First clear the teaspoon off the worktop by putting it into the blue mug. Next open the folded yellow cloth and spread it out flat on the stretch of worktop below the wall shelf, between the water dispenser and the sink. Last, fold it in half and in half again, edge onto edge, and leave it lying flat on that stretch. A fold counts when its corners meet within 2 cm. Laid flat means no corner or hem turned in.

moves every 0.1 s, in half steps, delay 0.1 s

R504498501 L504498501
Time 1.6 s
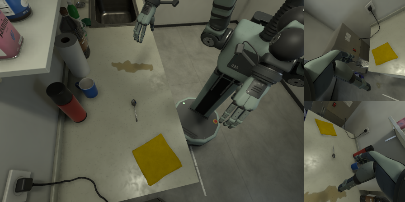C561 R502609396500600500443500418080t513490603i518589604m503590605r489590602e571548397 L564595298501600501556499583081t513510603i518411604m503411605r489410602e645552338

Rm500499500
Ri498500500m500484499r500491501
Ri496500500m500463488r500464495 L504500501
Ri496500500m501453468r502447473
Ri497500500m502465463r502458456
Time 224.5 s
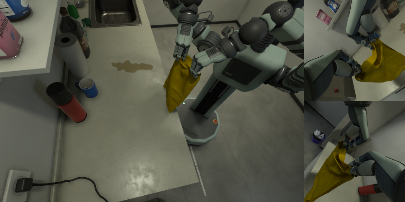C561 R536604357496599483477483404000t512534606i523541605m502545607r490538602e533591442 L547604340487599496596514522000t514467605i518457606m503462605r489462602e640573328

R506496501500498502500 L505498503
hold
R504498499500500500500
hold
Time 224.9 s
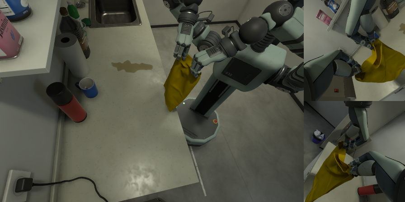C561 R536603358496598483478482404000t512534606i523541605m502545607r490538602e533591442 L547604341487599496596514522000t514467605i518457606m503462605r489462602e640573328

hold
hold
hold
hold
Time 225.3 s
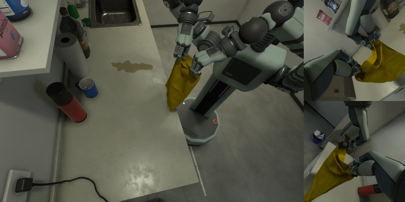C561 R536603357496598483478483404000t512534606i523541605m502545607r490538602e533591442 L547604341487599496596514522000t514467605i518457606m503462605r489462602e640573328

hold
hold
hold
hold
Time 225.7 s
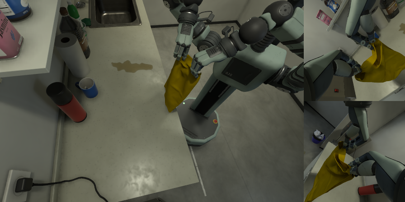C561 R536603357496598483478483404000t512534606i523541605m502545607r490538602e533591442 L547604341487599496596514522000t514467605i518457606m503462605r489462602e640573328

hold
hold
hold
hold
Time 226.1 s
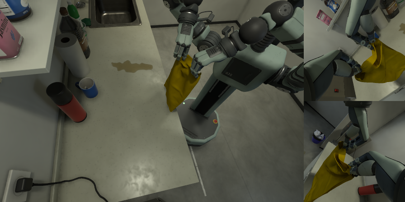C561 R536603357496598483478483404000t512534606i523541605m502545607r490538602e533591442 L547604341487599496596514522000t514467605i518457606m503462605r489462602e640573328

hold
hold
hold
hold
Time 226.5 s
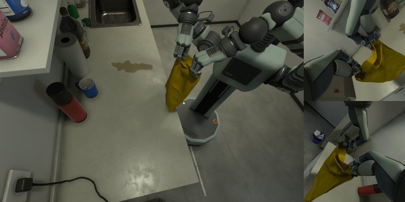C561 R536603357496598483478483404000t512534606i523541605m502545607r490538602e533591442 L547604341487599496596514522000t514467605i518457606m503462605r489462602e640573328

hold
hold
hold
hold
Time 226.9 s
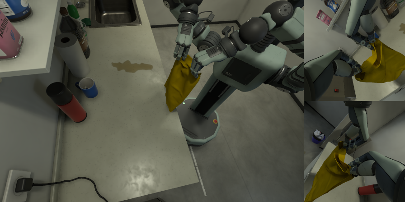C561 R536603357496598483478483404000t512534606i523541605m502545607r490538602e533591442 L547604341487599496596514522000t514467605i518457606m503462605r489462602e640573328

R522506502498502501500 L523502500
R543516503 L542504498502502499500
R555518504498502501500 L554506497503504497500e538494472
R555518504498502500500 L554508497503504497500
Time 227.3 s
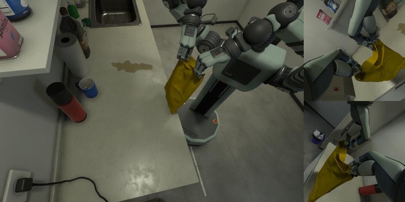C561 R541606358495598482477481404000t512534606i523541605m502545607r490538602e533592443 L552604340487599497597513522000t514467605i518457606m503462605r489462602e643573325

R551524503496504499500 L549514500501504496500
R543530503 L541522502
R528538503 L527532501
R516542502 L515540500502500499500
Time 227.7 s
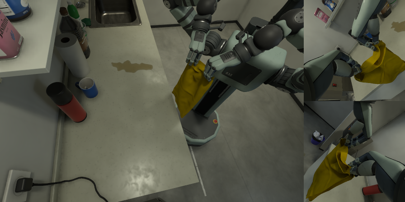C561 R551611358495598480475479405000t512534606i523541605m502545607r490538602e533592444 L562608340489599498597511520000t514467605i518457606m503462605r489462602e651573319

R508542500e481524495 L508542500
R504538501e478526490 L504538501
R502522500 L504522501
hold
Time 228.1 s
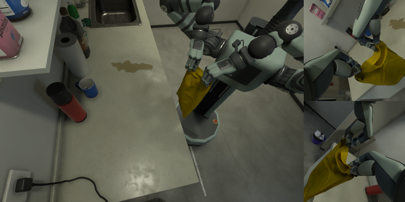C561 R552620358495598480475480405000t512534606i523541605m502545607r490538602e530597443 L562617340490599499598510520000t514467605i518457606m503462605r489462602e651575315

hold
hold
hold
hold
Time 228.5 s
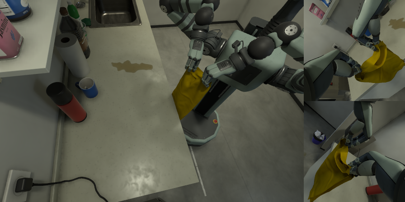C561 R552620358495598480475479405000t512534606i523541605m502545607r490538602e530597443 L563617340490599499597510520000t514467605i518457606m503462605r489462602e651576314

R502500499 L500500498
R502500499 L500500498
hold
hold
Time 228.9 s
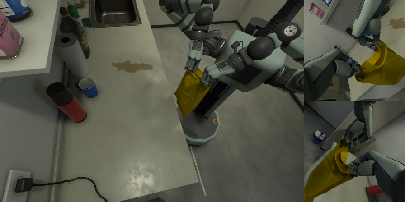C561 R552620358495598480475480405000t512534606i523541605m502545607r490538602e530597443 L562617339490599499598510520000t514467605i518457606m503462605r489462602e651576314

hold
hold
R502498500
hold
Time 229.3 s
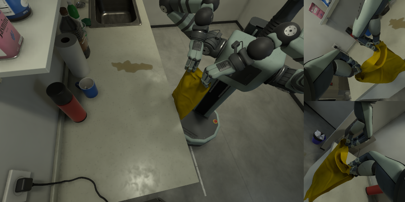C561 R552620358495598480475480405000t512534606i523541605m502545607r490538602e530597443 L562617339490599499598510520000t514467605i518457606m503462605r489462602e651576314

hold
hold
hold
hold
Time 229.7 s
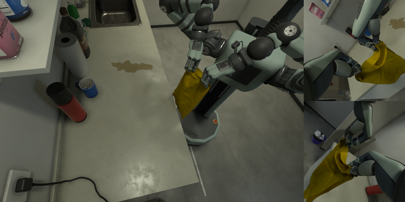C561 R551620358495598480475480405000t512534606i523541605m502545607r490538602e530597443 L562617339490599499598510520000t514467605i518457606m503462605r489462602e651576314

hold
hold
hold
hold
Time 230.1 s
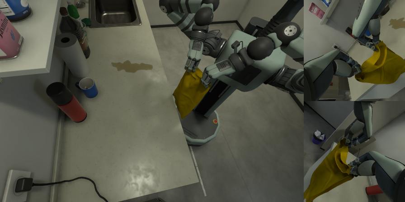C561 R551620358495598480475480405000t512534606i523541605m502545607r490538602e530597443 L562617339490599499598510520000t514467605i518457606m503462605r489462602e651576314

hold
hold
hold
hold
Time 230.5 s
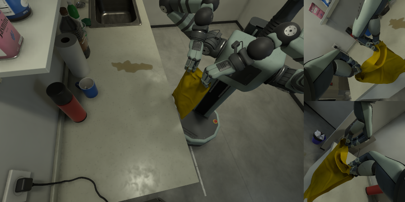C561 R551620358495598480475480405000t512534606i523541605m502545607r490538602e530597443 L562617339490599499598510520000t514467605i518457606m503462605r489462602e651576314

hold
hold
hold
R500516500500500502500 L498516500
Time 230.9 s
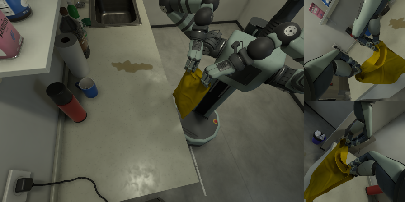C561 R551620358495598480475480405000t512534606i523541605m502545607r490538602e530597443 L562617339490599499598510520000t514467605i518457606m503462605r489462602e651576314

R492532498 L492534500498502501500
R477530492502500500500 L479532493497502503500
R465516485504500499500 L469518484498500508500
R460506480507500498500 L462506480498500510500
